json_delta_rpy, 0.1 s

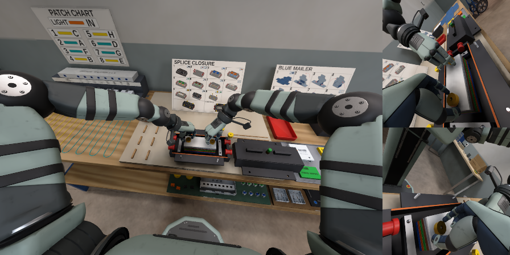R 481 -52 97, -1 -1 -100, -55 84 0, 19, tips 13 17 104, 13 61 105, 5 37 62, -8 34 55. L 481 60 99, 1 0 -100, -52 85 0, 19, tips 12 -17 104, 12 -62 105, 6 -36 62, -8 -34 55. Base. Head 6 49. Camera 133 10 583, 65 7 -75, 10 -99 0

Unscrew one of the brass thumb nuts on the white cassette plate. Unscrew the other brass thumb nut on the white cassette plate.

{"right": {"position": {"x": 0.3, "y": 0.2, "z": -0.3}, "rotation": {"roll": 0.1, "pitch": -0.3, "yaw": -10.2}, "grip": 0.25}, "left": {"position": {"x": -0.5, "y": -0.7, "z": -0.1}, "rotation": {"roll": -0.1, "pitch": -0.3, "yaw": -10.8}}}
